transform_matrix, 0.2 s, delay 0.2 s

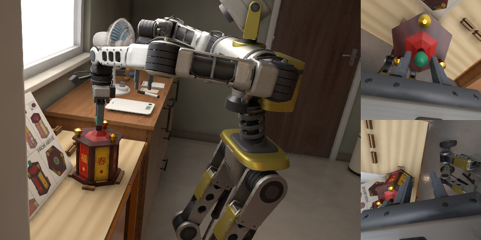R 318 -241 1024, 0 0 -100, -100 -7 0, 38. L 478 -88 949, 0 0 -100, 4 -100 0, 41. Base. Camera 530 990 1373, -27 -90 -35, -96 24 12
right matrix: 0.068 -0.998 0.003 0.318 -0.998 -0.068 -0.001 -0.241 0.001 -0.003 -1.000 1.024; gripper: 0.038
left matrix: 0.999 0.040 0.003 0.478 0.040 -0.999 -0.001 -0.088 0.003 0.001 -1.000 0.949; gripper: 0.041
base: 0.000 0.000 0.000

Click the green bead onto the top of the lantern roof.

right matrix: 0.068 -0.998 0.002 0.318 -0.998 -0.068 -0.001 -0.241 0.001 -0.002 -1.000 1.023
left matrix: 0.999 0.040 0.001 0.473 0.040 -0.999 -0.001 -0.084 0.001 0.001 -1.000 0.989; gripper: 0.070
